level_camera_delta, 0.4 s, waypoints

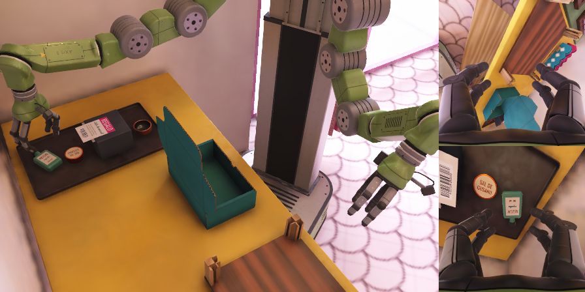R -517 819 886, -5 100 -3, -56 -5 -83, 64, tips 18 -40 147, 18 40 147, -18 40 147, -18 -40 147. L 325 771 594, -52 81 -28, -38 -52 -76, 80, tips 18 48 147, 18 -47 147, -18 -47 147, -18 47 147. Base. Camera 922, 0 69 72, 100 0 0

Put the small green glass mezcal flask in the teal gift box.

R500507500500500500501t500499500i500500500m500500500r500500500 L501507500500500500501t500500500i500500500m500500500r500500500 B500500500
